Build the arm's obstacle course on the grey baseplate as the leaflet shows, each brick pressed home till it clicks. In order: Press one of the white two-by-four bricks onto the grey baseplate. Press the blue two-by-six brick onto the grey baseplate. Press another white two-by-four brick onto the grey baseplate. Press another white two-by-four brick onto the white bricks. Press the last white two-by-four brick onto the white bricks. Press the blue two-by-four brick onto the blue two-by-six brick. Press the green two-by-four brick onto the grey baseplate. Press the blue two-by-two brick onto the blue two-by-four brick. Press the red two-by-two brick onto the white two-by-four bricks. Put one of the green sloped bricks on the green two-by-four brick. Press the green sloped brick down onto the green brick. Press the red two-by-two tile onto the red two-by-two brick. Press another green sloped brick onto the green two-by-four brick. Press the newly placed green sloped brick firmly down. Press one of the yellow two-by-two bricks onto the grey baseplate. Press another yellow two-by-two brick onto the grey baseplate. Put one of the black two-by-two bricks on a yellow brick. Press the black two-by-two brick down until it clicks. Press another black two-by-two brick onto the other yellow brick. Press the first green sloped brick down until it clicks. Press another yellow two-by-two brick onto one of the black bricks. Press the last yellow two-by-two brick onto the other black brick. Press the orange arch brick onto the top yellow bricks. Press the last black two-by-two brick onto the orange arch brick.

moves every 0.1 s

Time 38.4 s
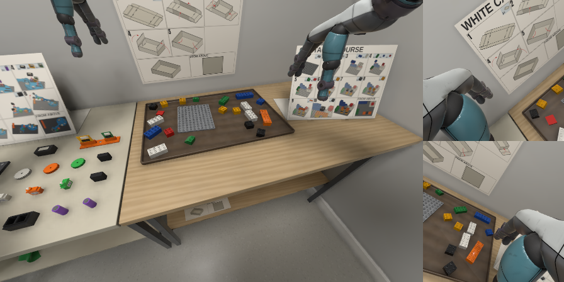C547 R567542347500600499491501600119t521486652i530630654m506630655e660541275 L411526374500600500509500400119t522514652i530370654m506370654e352533273 E495547

hold
E490499
E465495
E431491
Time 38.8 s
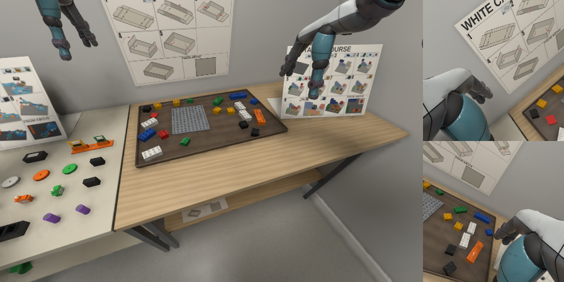C547 R558542351500600499483501599119t521486652i530630654m506630655e656541286 L401526366500600500516500401119t522514652i530370654m506370654e349533261 E491546

E403487
E390485
E398486
E424490
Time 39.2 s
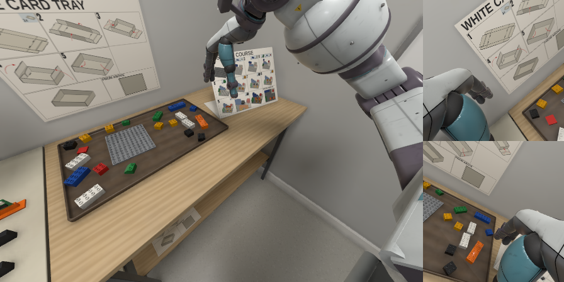C544 R508543363501600499447501585119t521486652i530630654m506630655e623543340 L357527317500600500553500415119t522514652i530370654m506370654e349534200 E469543

hold
hold
hold
hold
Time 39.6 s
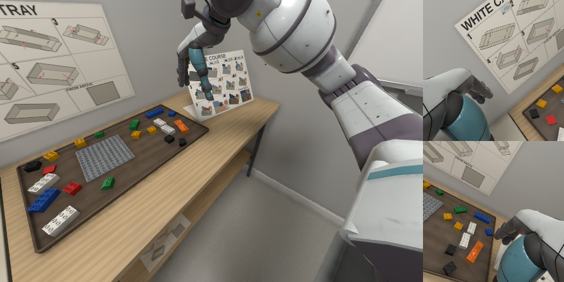C543 R487544362501600499435501576119t521486652i530630654m506630655e605543357 L345527294500600500565500424119t522514652i530370654m506370654e355535177 E460542

hold
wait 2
R500497500 L500497500e500503503
R500490500e496499501 L501490499e501507511
R501482499e493495501 L501482499e503505517
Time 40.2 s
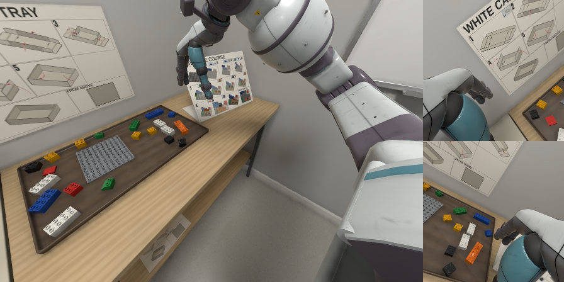C543 R487543362500600499435501576119t521486652i530630654m506630655e604545358 L345526294500600500565500424119t522514652i530370654m506370654e355538180 E460542

R501476499e493489500 L500475500500500501500e504500519
R500473499e492485501 L500472500e505495519
R500474500e494483500 L500474500e505492517
R500477501e496482499 L500477500e505491515
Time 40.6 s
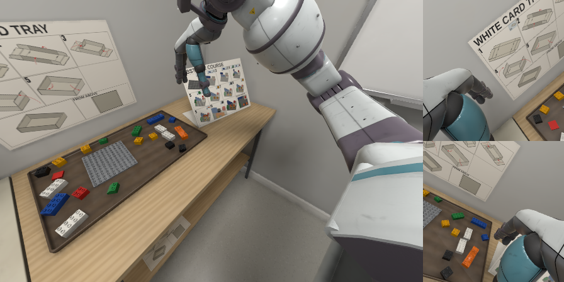C543 R485542364500600499435501576119t521486652i530630654m506630655e599549360 L343525296500600501565501424119t522514652i530370654m506370654e355547189 E460542

R499479501e497483499 L500480501e505491514
R499483500e499484498 L500484501e505493512
R500491500e501489498 L499492501499500500500e505500511
R500498500 L499499501e504506510
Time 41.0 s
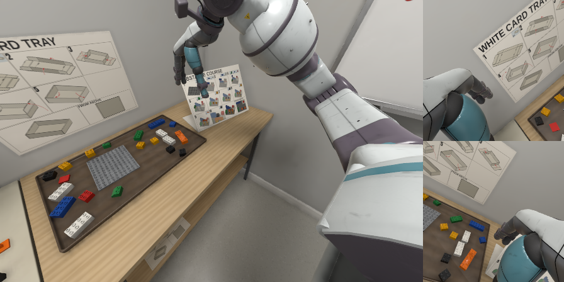C542 R484544366501600499435501576119t521486652i530630654m506630655e597550361 L342527298500600500565500424119t522514652i530370654m506370654e355553196 E460542

Le502505506
hold
L501498500500500500500
hold
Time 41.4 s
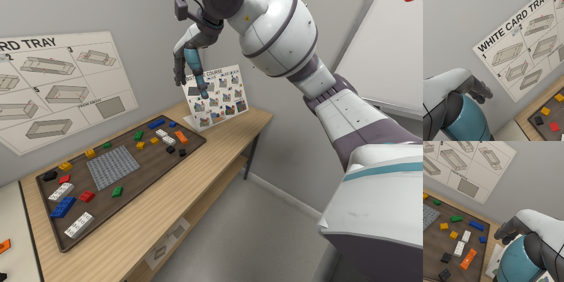C543 R484544366501600499435501576119t521486652i530630654m506630655e598550360 L342528298500600500565500424119t522514652i530370654m506370654e356554197 E460542

Le498494494
Le496485485
Le495478478
Le495474475
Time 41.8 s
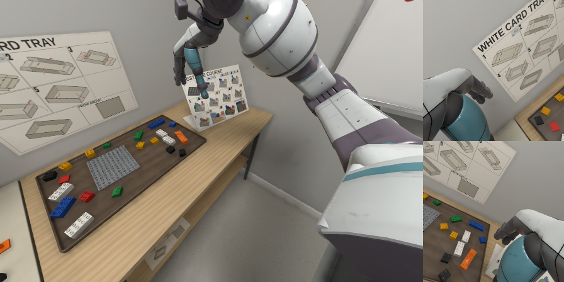C543 R484544366501600499435501576119t521486652i530630654m506630655e598550360 L342528298500600499565500424119t522514652i530370654m506370654e355548192 E460542

R500500500 L500500499e496475475
Le498477479
Le499477481
Le499477481
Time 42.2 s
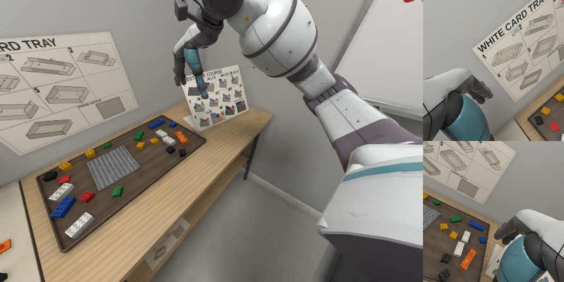C543 R484544366501600499435501576119t521486652i530630654m506630655e598550360 L342528298500600499565500424119t522514652i530370654m506370654e354538184 E460542

Le500477481
Le501476483
Re500500500 Le502476483
Re499501500 L500501499e502478485
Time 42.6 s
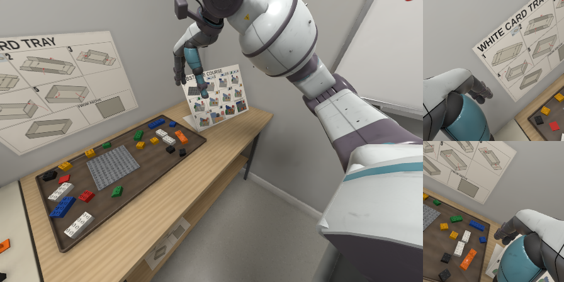C543 R484544366501600499435501576119t521486652i530630654m506630655e597550360 L342528298500600499565500424119t522514652i530370654m506370654e354527177 E460542

Le503478486
Le503479488
Re500501500 Le505477488
Le505476488
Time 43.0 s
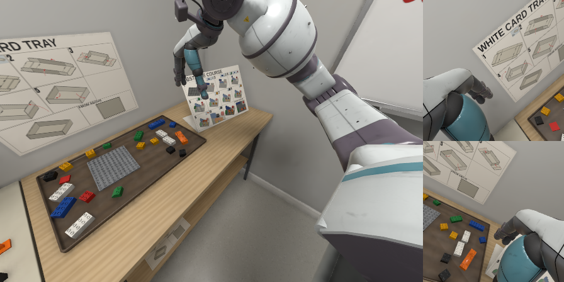C543 R484545366501600499435501576119t521486652i530630654m506630655e598551360 L342528298500600500565500424119t522514652i530370654m506370654e356519172 E460542

Le505479490
Le505480490
Le505482491
L500500500
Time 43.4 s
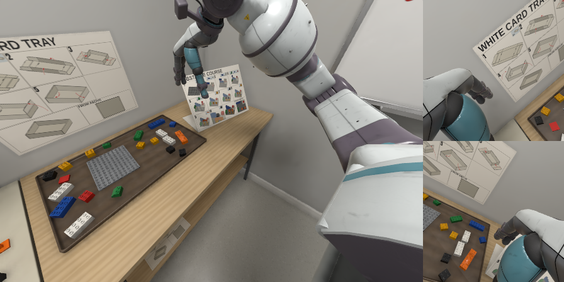C543 R484544366501600499435501576119t521486652i530630654m506630655e597551360 L342528298500600500565500424119t522514652i530370654m506370654e358509168 E460542

hold
hold
hold
hold
B500499500
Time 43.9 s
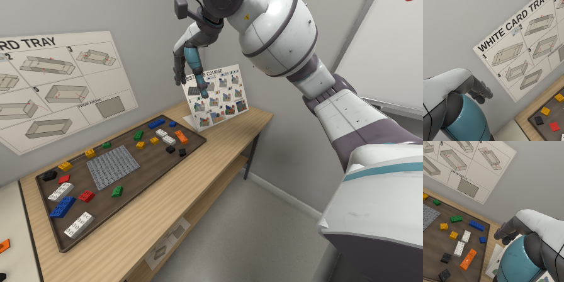C543 R484544366501600499435501576119t521486652i530630654m506630655e597551360 L342528298500600500565500424119t522514652i530370654m506370654e358508167 E460542

B500494500
B500486500
B500478500
B500472500
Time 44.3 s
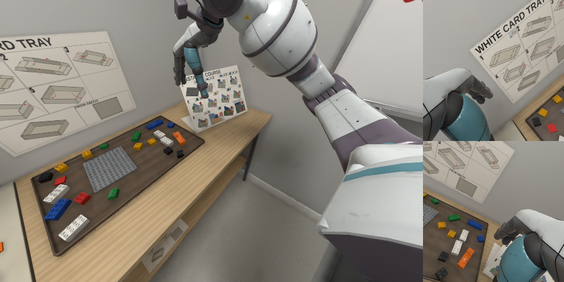C542 R484544366501600500435501576119t521486652i530630654m506630655e598551361 L342528298500600500565500424119t522514652i530370654m506370654e359509168 E460542

B500470500
B500471500
B500474500
B500480500
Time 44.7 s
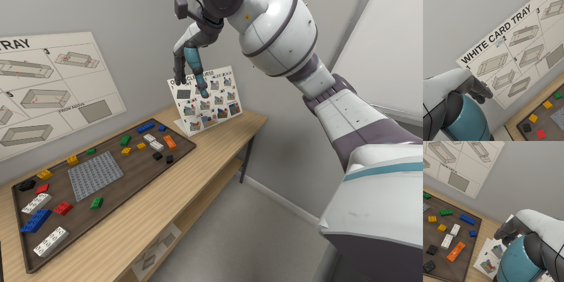C543 R484544366501600499435501576119t521486652i530630654m506630655e597550360 L342527298500600500565500424119t522514652i530370654m506370654e358508167 E460542

B500489500
hold
hold
hold
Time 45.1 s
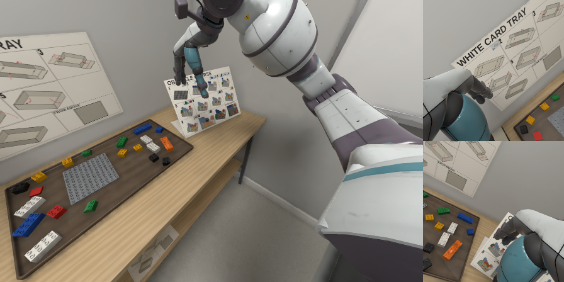C543 R484544366500600499435501576119t521486652i530630654m506630655e597551360 L342527298500600500565500424119t522514652i530370654m506370654e358508167 E460542

hold
hold
hold
hold
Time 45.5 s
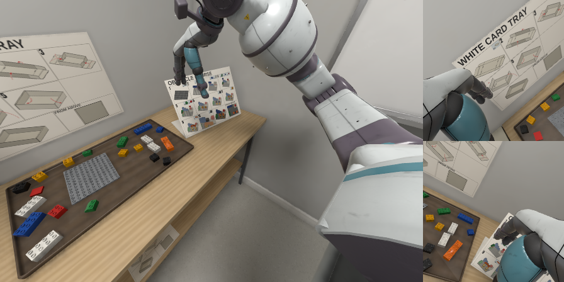C543 R484544366501600499435501576119t521486652i530630654m506630655e597550360 L342527298500600500565500424119t522514652i530370654m506370654e358508167 E460542

hold
E502500
E516500
E544499
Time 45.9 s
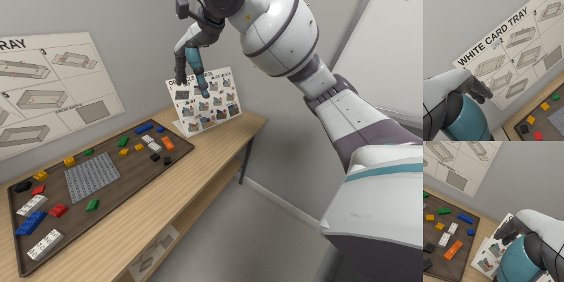C543 R485544366501600499435501576119t521486652i530630654m506630655e598551360 L342528299500600500564500424119t522514652i530370654m506370654e358508168 E460542

E578498
E607498
E620498
E616498
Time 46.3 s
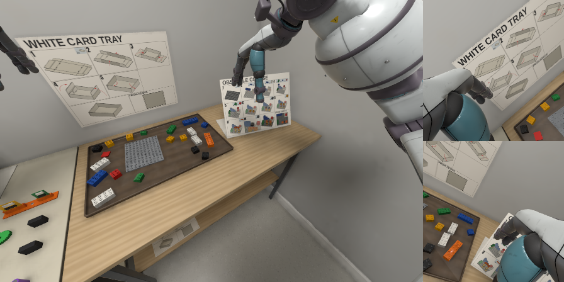C542 R539544362500600499470501595119t521486652i530630654m506630655e641551313 L381528355500600500530500405119t522514652i530370654m506370654e345509228 E483542

E593498
E558499
hold
hold
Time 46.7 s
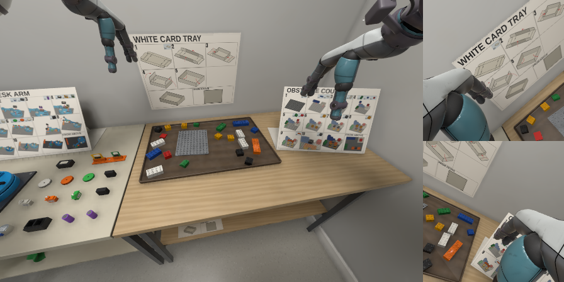C542 R579544344500600499501501600119t521486652i530630654m506630655e660551265 L427528386500600500499500400119t522514652i530370654m506370654e353509277 E501541

hold
hold
hold
hold
R500490498 L501502500500497500500t500499500i500501500m500502500
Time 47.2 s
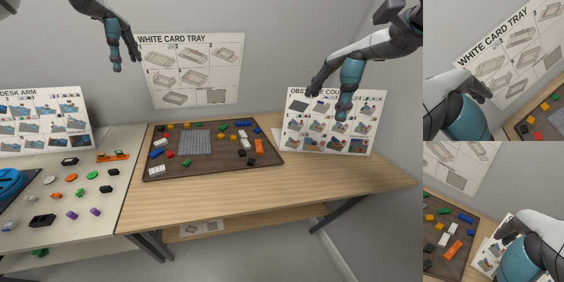C542 R580544343500600499502501600119t521486652i530630654m506630655e661551263 L429528387500600500498500400119t522514652i530370654m506370654e354509279 E502541

R499480497e500487504 L502505500500494500500t500495501i500505501m500505500
R498470495e501474503 L503510499500493500500t500492501i500508501m500508500
R498465494e501467502 L502514499500492500500t500490501i500509501m500510500
R498460493e498467505 L502520499500490500500t500490500i500510500m500511500
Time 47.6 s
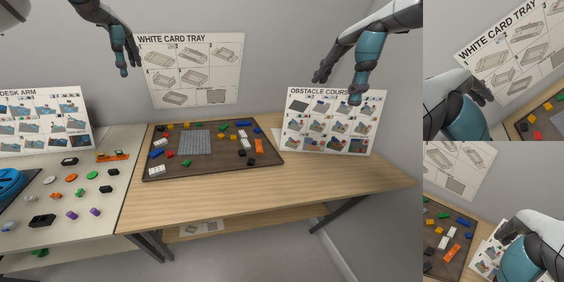C542 R579531341500600499502501600119t521486652i530630654m506630655e661541265 L430532387500600500509500400103t522503653i530381655m506380654e354509280 E502541

R498459493e498468504 L503525499500489500500t500490500i500510500m500511500
R498460494e498466502 L504530500500489500500t500490500i500510500m500511500
R498463494e498466498 L504533500500489500500t500489500i500510500m500510500e501504503
R499468495e499470497 L503534499500489500500t500489500i500510500m500510500e502507505
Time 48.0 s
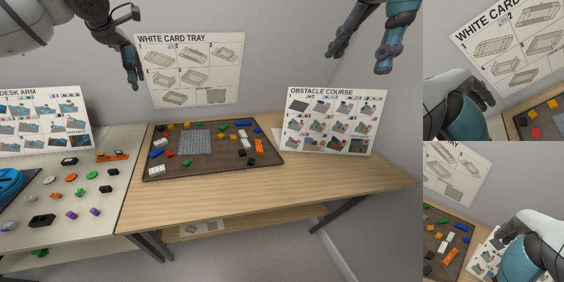C542 R579514338500600499502501600119t521486652i530630654m506630655e660527265 L431545386500600500526500403076t522490653i530394655m506394654e355511281 E502541

R499475495e499476497 L503534499500490501500t500489500i500510500m500511500e502510506
R499486498e499487498 L503537499500490501500t500490500i500510500m500510500e503511508
R500496500 L504537500500491500500t500495500i500503500m500502500e503510507
L503538500500491500500t500502500i500501500m500501500e503511507
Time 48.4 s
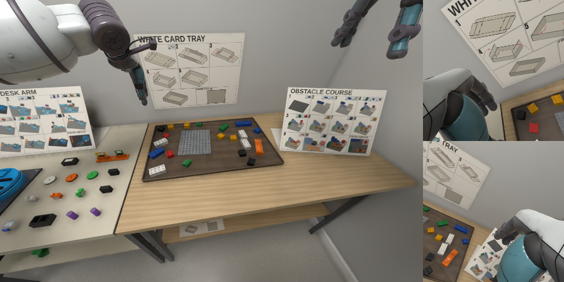C542 R578509337500600499502501600119t521486652i530630654m506630655e659521265 L433561386500600500539500408057t522480653i530404655m506403655e356516284 E502541

L503537500500491500500t500501500i500502500m500502500e503511507
L503537499500492500500i500502500m500501500e504512508
L503538499500492500500t500489499i500507499m500503499e506510509
L503538499500492500500t500499500i500501500m500501500
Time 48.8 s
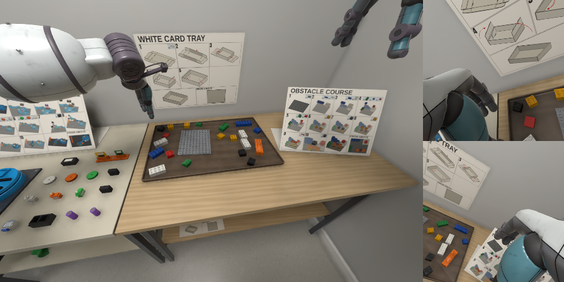C542 R578509337500600499502501600119t521486652i530630654m506630655e659520265 L434577386500600500551500414050t522477653i530408654m506405654e357520287 E502541

L502539500500493500500t500499500i500501500
L502538500500493500500i500498500
L502538499500493501500e505513508
L502534499500495501500e506510508
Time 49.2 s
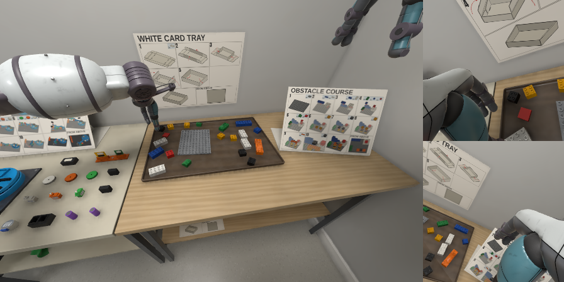C542 R578509337500600499502501600119t521486652i530630654m506630655e659521265 L435593385500600500559500419052t522478653i530407655m506405654e360526291 E502541

L502531500500496500500i500499500e504511506
Re500499499 L501527500500497500500e504511505
L500523500500498500500e502509503
L500516500e503506503
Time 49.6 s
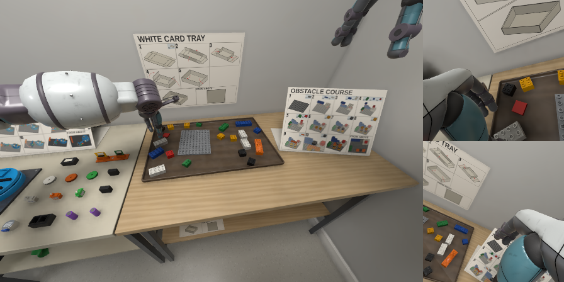C542 R578509337500600499502501600119t521486652i530630654m506630655e659521265 L435604386500600500562500422052t522478653i530406655m506405654e361531293 E502541

L500515499e502505502
L501507500e501502501
Le501502501
hold
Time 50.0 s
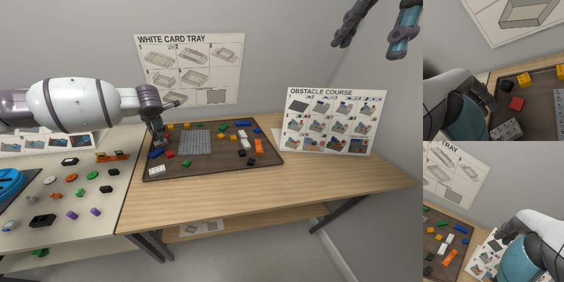C542 R579509337500600499502501600119t521486652i530630654m506630655e659521264 L435607385500600500562500422052t522478653i530406655m506405654e361532294 E502541

hold
L501507499
L502515499500499500500
L501520499
